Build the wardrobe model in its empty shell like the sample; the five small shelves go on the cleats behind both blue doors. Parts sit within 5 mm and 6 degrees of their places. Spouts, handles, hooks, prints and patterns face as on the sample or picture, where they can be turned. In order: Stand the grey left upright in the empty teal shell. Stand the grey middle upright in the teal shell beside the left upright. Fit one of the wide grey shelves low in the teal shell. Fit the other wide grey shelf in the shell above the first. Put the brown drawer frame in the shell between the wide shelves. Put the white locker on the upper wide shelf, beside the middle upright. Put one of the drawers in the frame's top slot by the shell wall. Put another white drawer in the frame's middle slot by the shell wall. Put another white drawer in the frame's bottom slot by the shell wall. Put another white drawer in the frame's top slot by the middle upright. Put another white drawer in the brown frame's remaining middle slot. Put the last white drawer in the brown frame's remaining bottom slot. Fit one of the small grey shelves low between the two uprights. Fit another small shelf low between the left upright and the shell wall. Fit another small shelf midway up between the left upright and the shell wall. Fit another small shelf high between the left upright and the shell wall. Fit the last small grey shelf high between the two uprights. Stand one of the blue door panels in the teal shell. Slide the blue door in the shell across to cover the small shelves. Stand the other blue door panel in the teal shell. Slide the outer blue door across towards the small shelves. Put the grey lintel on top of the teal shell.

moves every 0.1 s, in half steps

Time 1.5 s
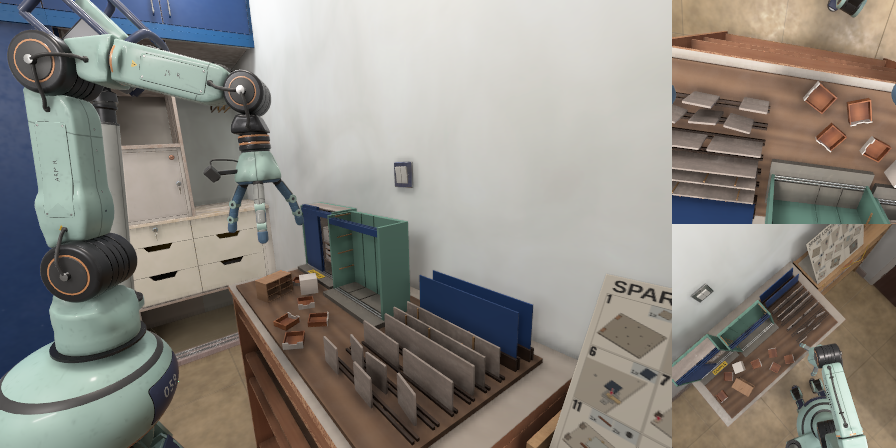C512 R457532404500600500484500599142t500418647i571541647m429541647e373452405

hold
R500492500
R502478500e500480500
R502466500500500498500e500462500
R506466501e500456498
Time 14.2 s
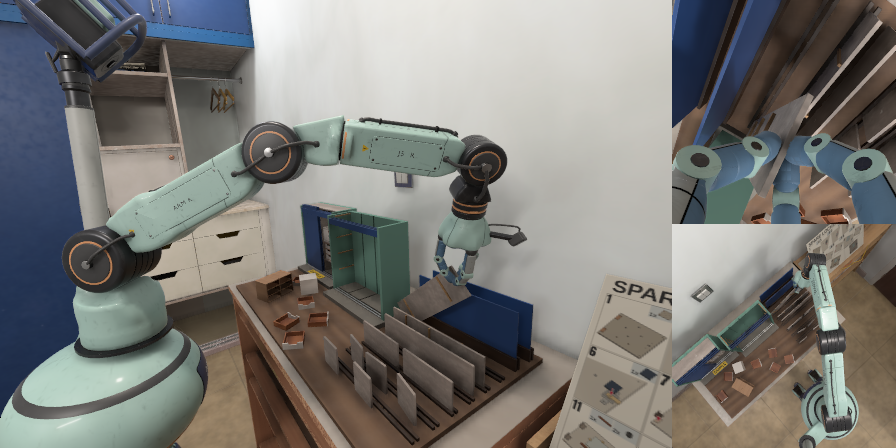C512 R553565404495595530414511450001t500489647i506505646m494505646e470498391

R485476519514498509500
hold
hold
hold
R497498505498500500500t500513494i489491493m512491492
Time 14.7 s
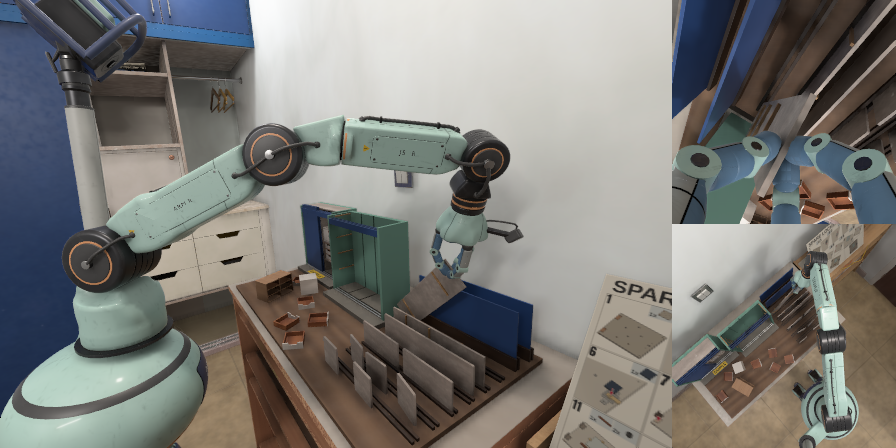C512 R552563406492594533414510450001t500489647i506505646m494505646e471499391

R494494509496500499500t500518490i483488487m518488486
R491490514493500495500t500519489i481487486m519487485
R489488516491500494500t500519489
R488478513489500494500m519487485
R491466506486502493500
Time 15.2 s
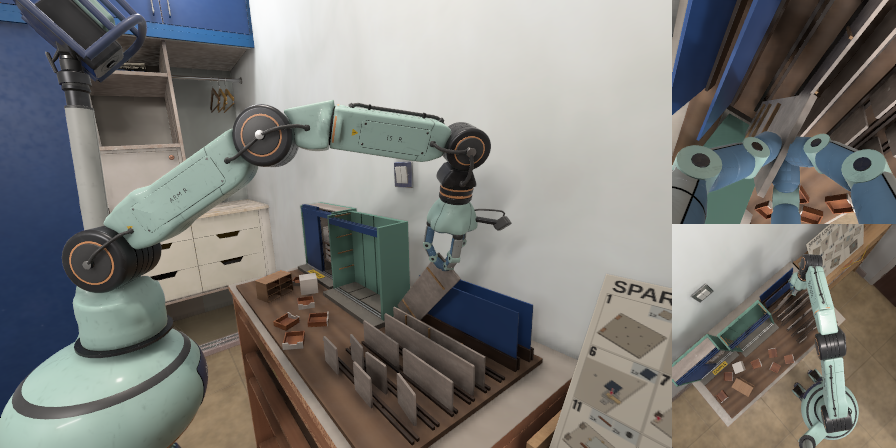C512 R549559409496597525414510449000t500490647i505505645m494505646e467490395

R496450499479502488500i482487486
R496438491474498485500
R495432485474490483500
R492430481473482479500
R489432478471474477500
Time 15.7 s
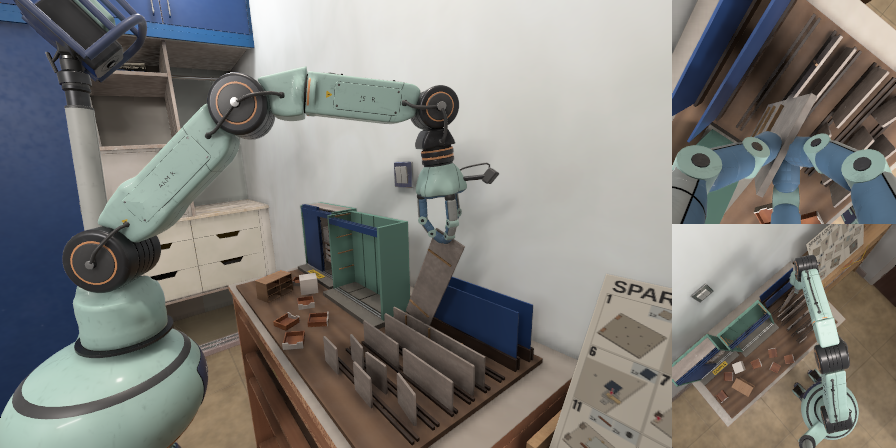C512 R548542404512599503421511440000t500490647i505505645m494505646e456476399

R485430476471466475500
R480436471475462476500
R472444463482460479500
R466450454486454480500
R462454453490452482500
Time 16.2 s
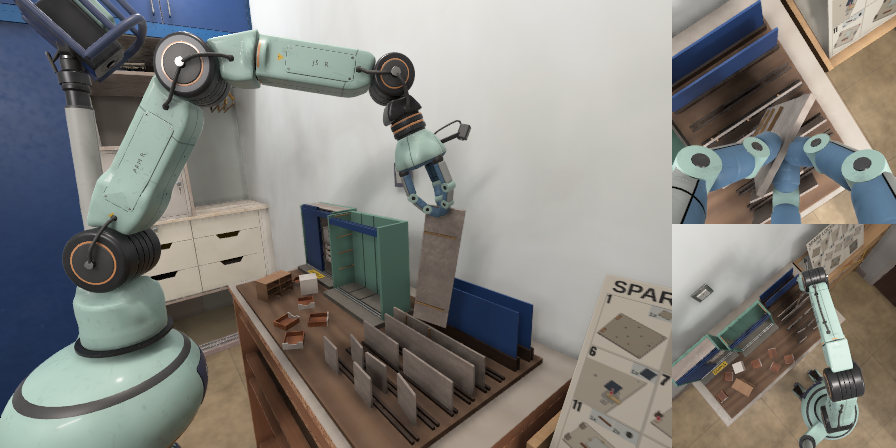C512 R542527394534594494453511413000t500490647i505505645m494505646e437460399

R458454462493454485500
R454452476493458487500
R448446506494468491500
R442440534495476497500
R438438555498480498500
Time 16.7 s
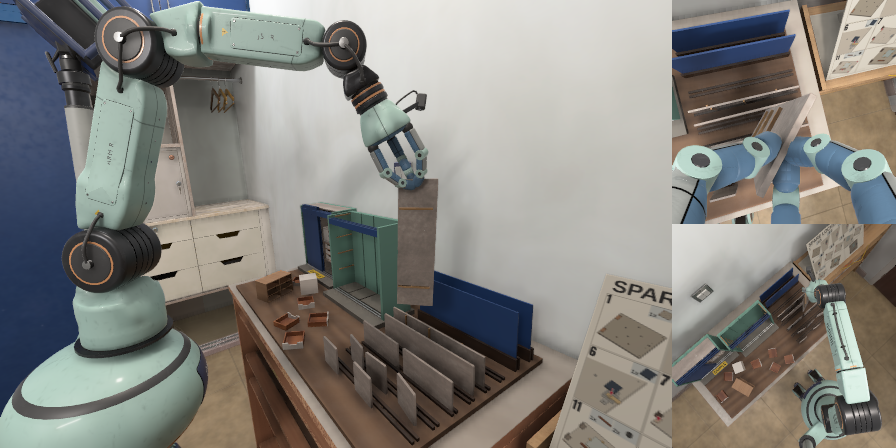C512 R528512395544590502483510402000t500490647i505505645m494505646e417450397

R439440561498480500500
R442442567498480500500
R445444570498480500500
R446446574498480500500
R446448578500480498500
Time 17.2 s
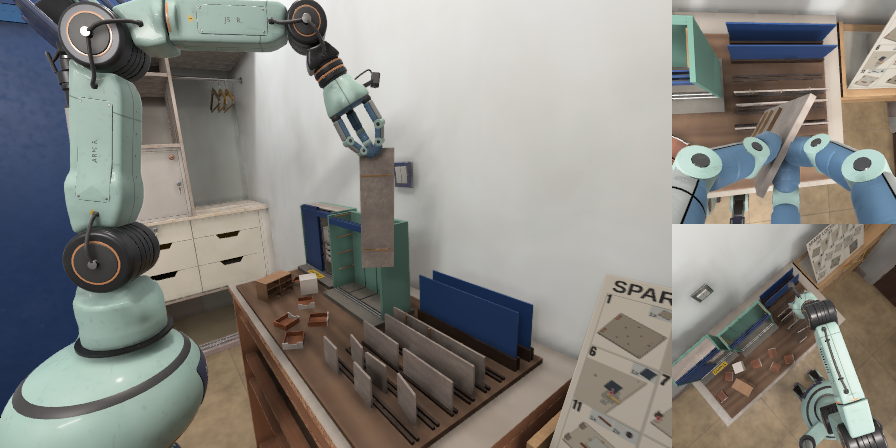C512 R512497415544590508502507400000t500490647i505505645m494505646e401446399

R451452581500480498500
R456456584498478500500
R461458589498478500500
R464462593500478498500
R464466597500478498500
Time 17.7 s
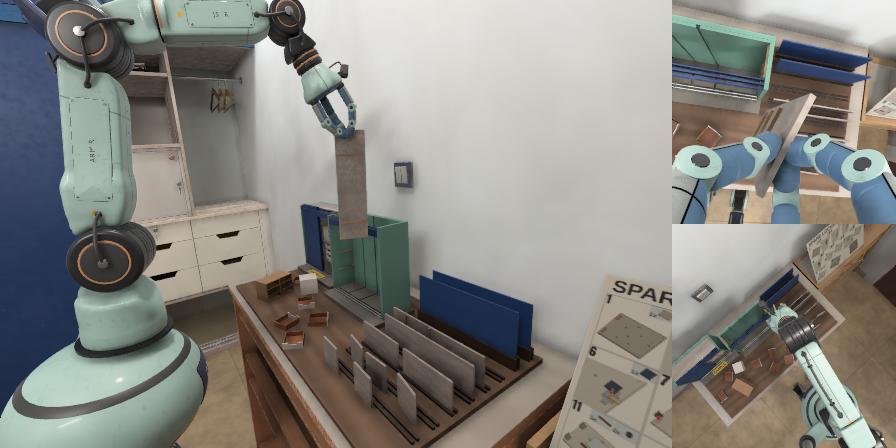C512 R501486438543589514522505403000t500490647i505505645m494505646e395445399

R469470598498478498500
R475476601498478500500
R480480604500478500500
R484484605500478498500
R488488604498478498500
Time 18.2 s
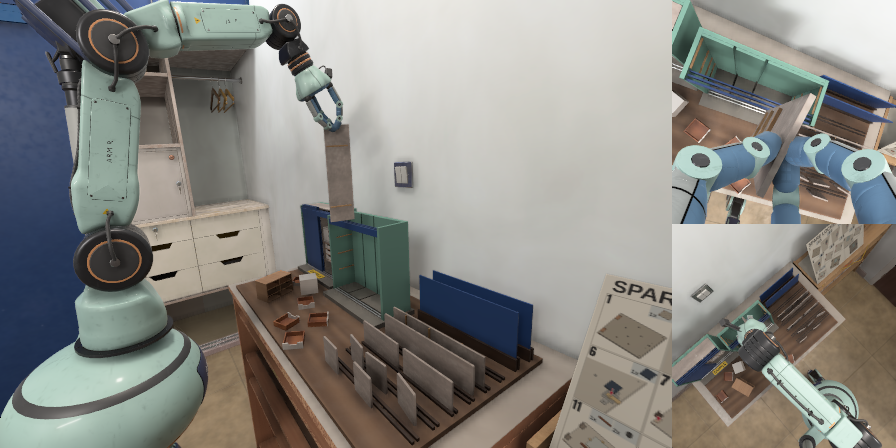C512 R495480466541589520541502409000t500490647i505505645m494505646e400446404

R494494603498478498500
R499498598500480498500
R509502578502486500500
R518504551502492500500
R525506532
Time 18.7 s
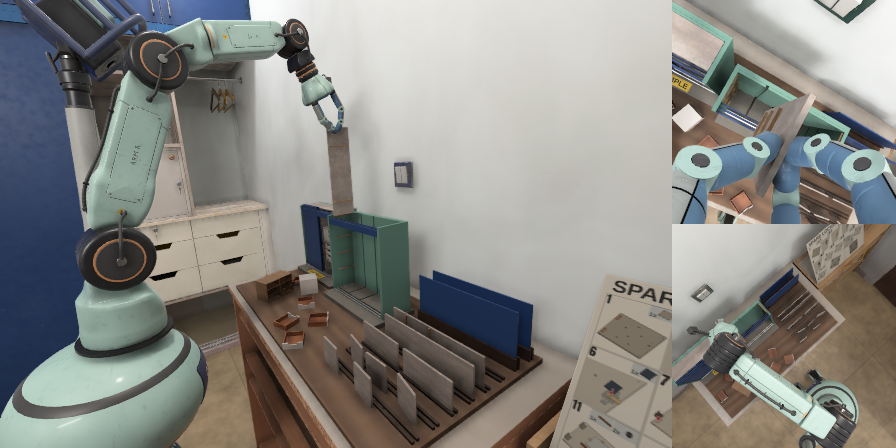C512 R497480487539589524553501415000t500490647i505505645m494505646e411450416

R527506523
R524506516
R519506513
R511504506
hold
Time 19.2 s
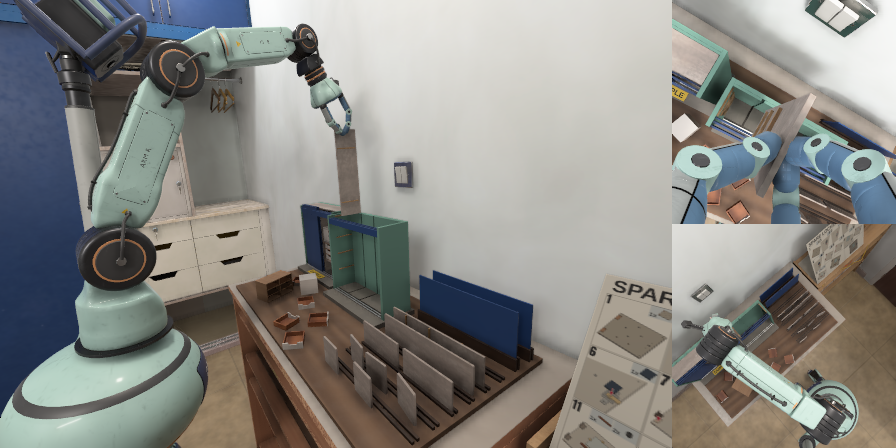C512 R502481490539589525553501415000t500490647i505505645m494505646e416453420

R500498500500498498500
hold
R498500500500500500500
hold
R500504500502500500500
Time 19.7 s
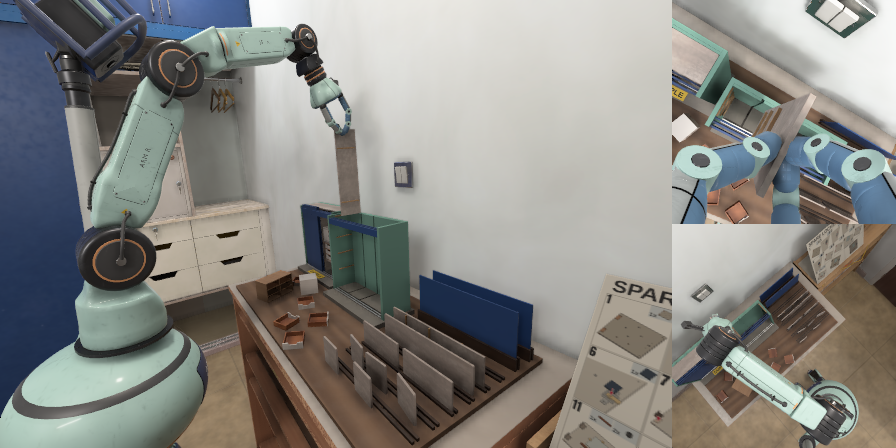C512 R502481490539589525553501415000t500490647i505505645m494505646e416453420

R502506500504500501500
R502508502504498501500
R504508501504498501500
R505506503
R505504505
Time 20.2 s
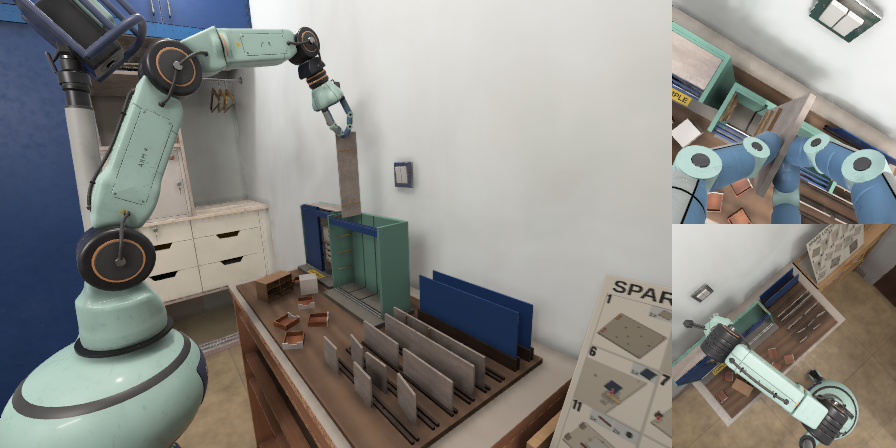C512 R503483491538588528554504416000t500490647i505505645m494505646e416453419

R507504507
R507502507
R504502507
R500500510
R498500511
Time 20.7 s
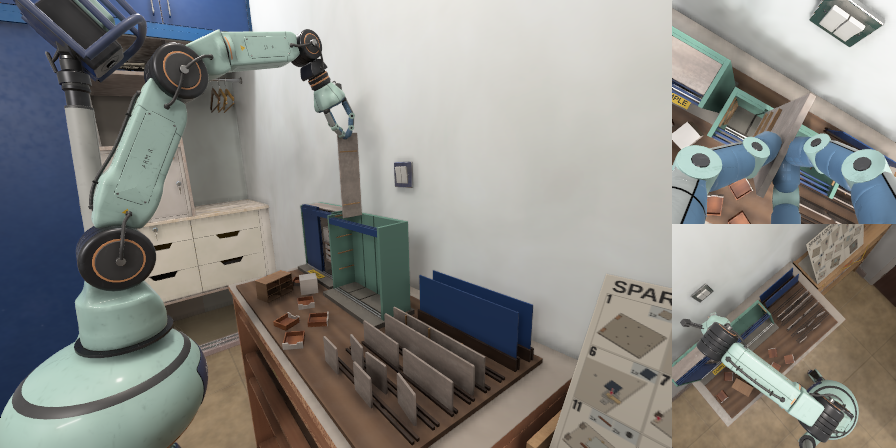C512 R504484493538588528554504416000t500490647i505505645m495505646e418454421

R498500509
R501500506
R504500501
R506504499
R504508499
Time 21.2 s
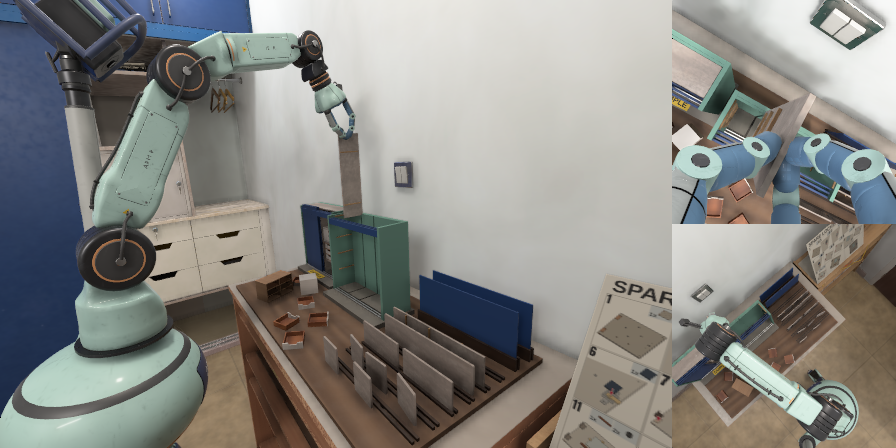C512 R505484494538588528554504416000t500490647i505505645m495505646e419455422

R502510498
R500508498
R500508498
R500508500
R500506500
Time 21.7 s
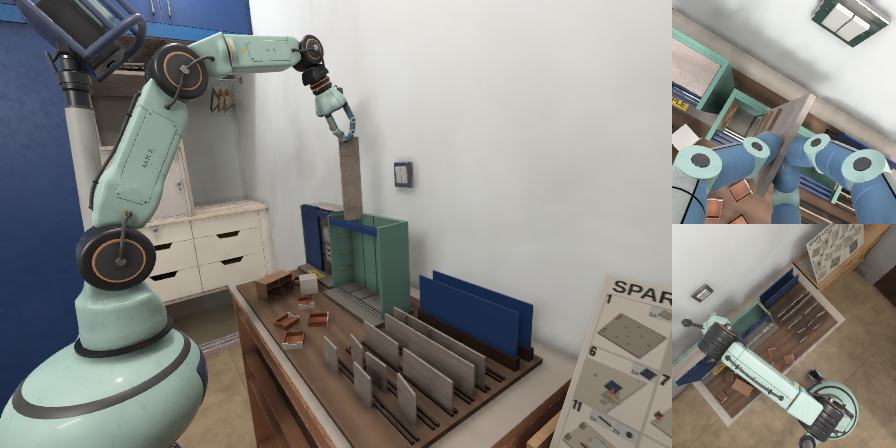C512 R505487494538588528554504416000t500490647i505505645m495505646e418454421

hold
hold
hold
R500508498500500502500
R500518498499500504500
R500524500494498511500
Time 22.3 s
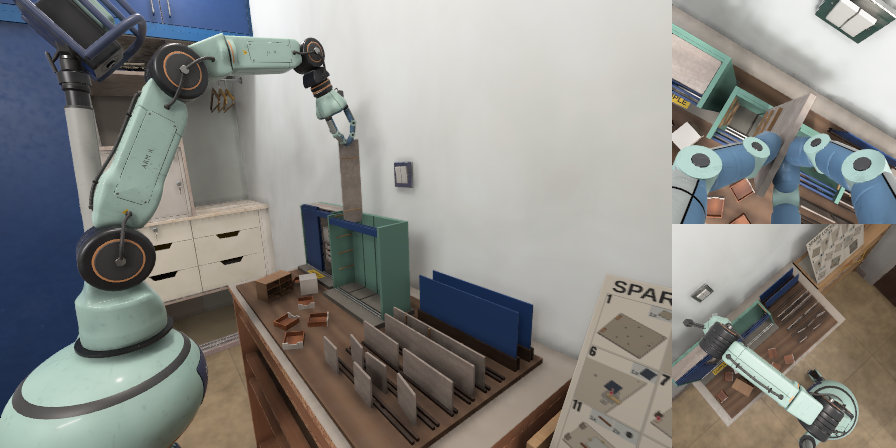C512 R505489493536589528554505416000t500490647i505505645m494505646e418454421

R500528500490498520500
R502532502485500527500
R504534501482500530500
R504540501480500533500
R502552502480500533500
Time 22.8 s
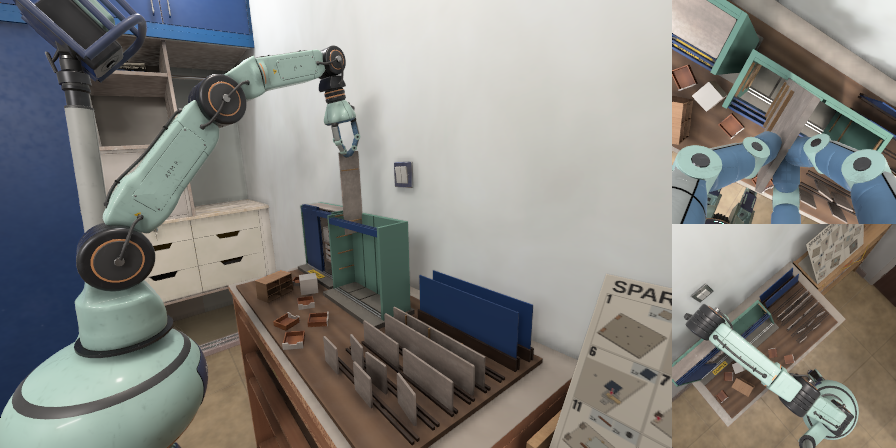C512 R505499493511598514553506415000t500490647i505505645m495505646e433466432

R502564502483500528500
R502570502486500523500
R502572502489500518500
R502574502491500514500
R502574500494500509500
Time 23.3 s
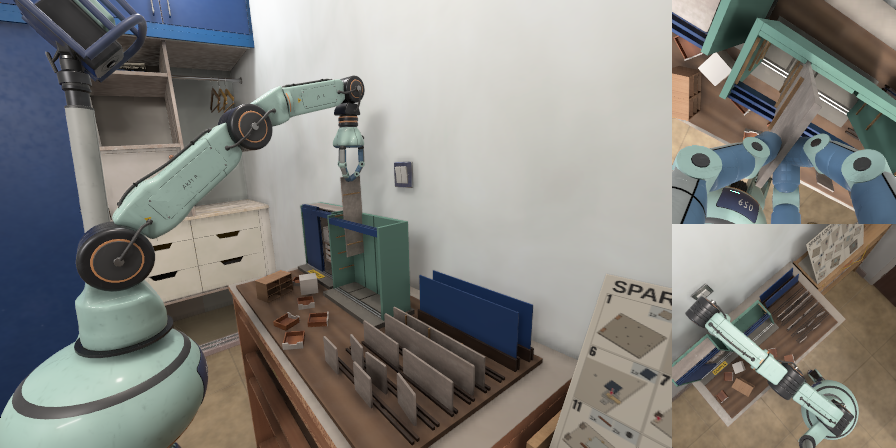C512 R505518494493600503552506415000t500490647i505505645m495505646e444480440

R500572500497500505500
R500570500502500498500
R498570500506500491500
R498568498506500491500
R498562498506500491500
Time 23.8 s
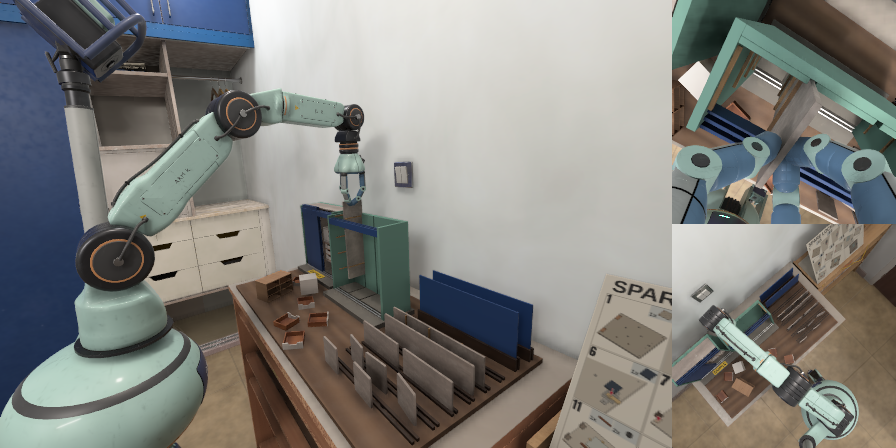C512 R505537494497600505552506415000t500490647i505505645m495505646e440474437

R500556500
R500542500503500495500
R500532500
R500520500
R500514500
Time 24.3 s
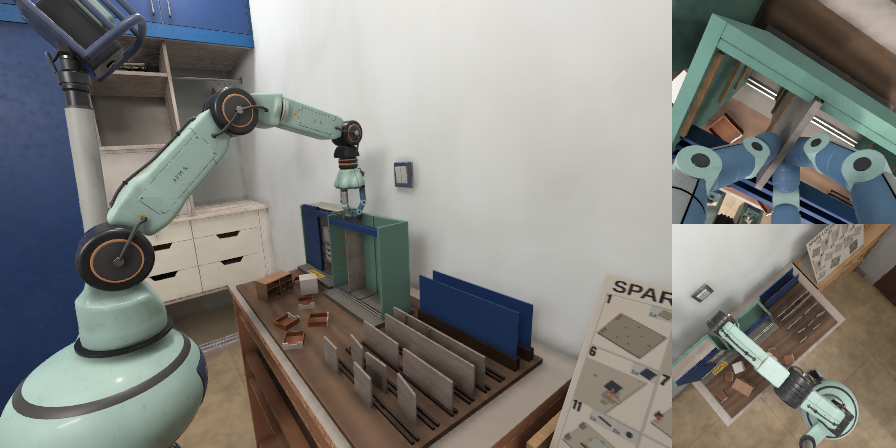C512 R505547494500600507552506415000t500490647i505505645m495505646e438472436

R500510500
R500506500
hold
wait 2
Rt500510495i490493494m510493494
R500498500t500499500i499500500m501500500
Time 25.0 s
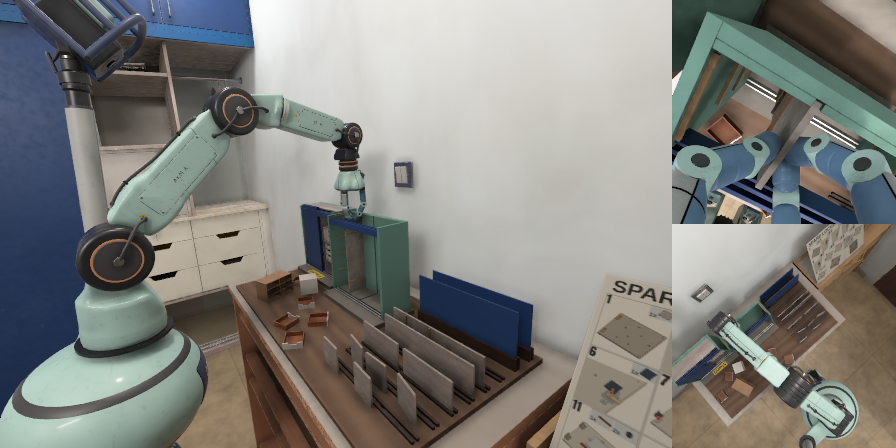C512 R505548494500600507552506415001t500490647i505505646m494505646e438472436

Rt500498500i502501500m498501500
Rt500496500i504502500m497502500
Rt500493499i507503499m493503499
Ri507502500m493503500
Rt500497499
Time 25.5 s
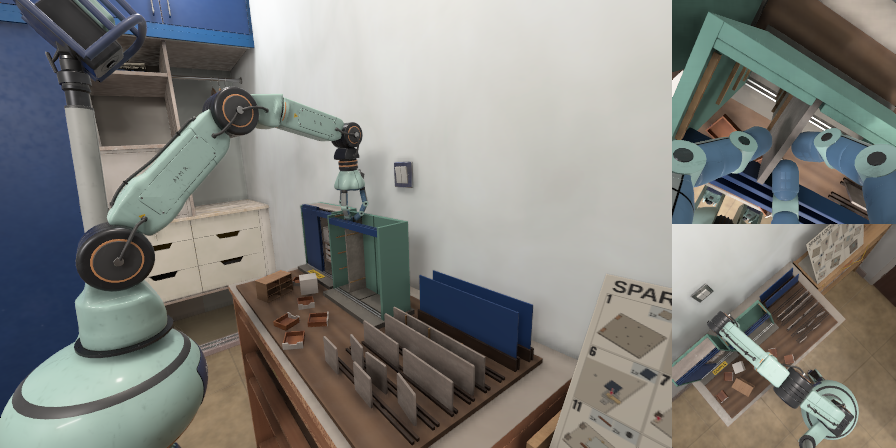C512 R505548494500600507552506415016t500482647i512508646m487508646e438472436

Ri504501501
R500498500
R500492500m499500500
R500490500
hold
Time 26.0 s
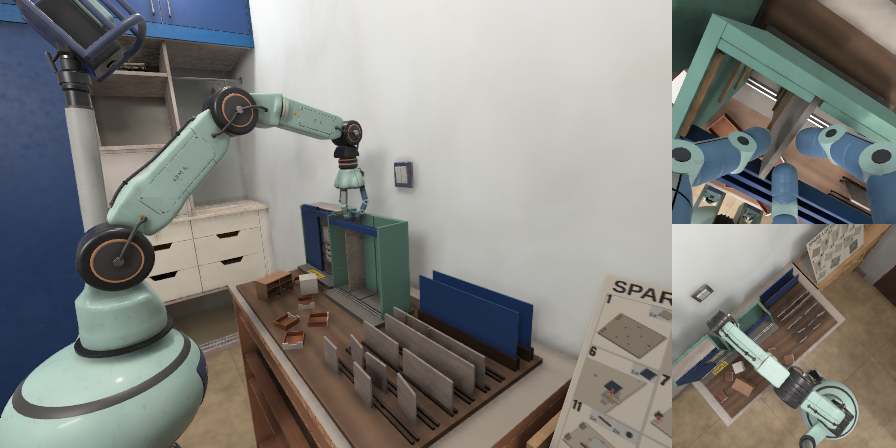C512 R505546494500600507552506415019t500482646i515509646m485509646e438472436

hold
hold
R500488500
R500474498
R503458493498502500500
R507450486498506500500
